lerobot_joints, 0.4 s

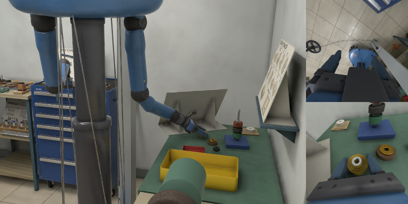R joints 55 -1 63 -77 -34 -83, 233 -649 853, -7 -87 -50, -100 8 0, 57. L joints -2 15 93 0 -108 2, 523 199 1006, 0 0 -100, 0 -100 0, 94. Torso joints 845. Base. Camera -1531 -89 1568, 95 -13 -28, -13 -99 2
{"right_j1.pos": 55.1, "right_j2.pos": -1.1, "right_j3.pos": 63.0, "right_j4.pos": -77.4, "right_j5.pos": -34.3, "right_j6.pos": -82.8, "right_grip.pos": 61, "left_j1.pos": -2.1, "left_j2.pos": 14.9, "left_j3.pos": 92.7, "left_j4.pos": 0.0, "left_j5.pos": -107.7, "left_j6.pos": 2.1, "left_grip.pos": 100, "t1.pos": 845.0, "forward.pos": 0.0, "left.pos": 0.0, "turn_left.pos": 0.0}

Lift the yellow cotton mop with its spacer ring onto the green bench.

{"right_j1.pos": 55.1, "right_j2.pos": 0.3, "right_j3.pos": 59.2, "right_j4.pos": -81.2, "right_j5.pos": -33.9, "right_j6.pos": -78.3, "right_grip.pos": 52, "left_j1.pos": -2.1, "left_j2.pos": 14.9, "left_j3.pos": 92.7, "left_j4.pos": 0.0, "left_j5.pos": -107.7, "left_j6.pos": 2.1, "left_grip.pos": 100, "t1.pos": 845.0, "forward.pos": -0.1, "left.pos": 0.1, "turn_left.pos": 0.0}
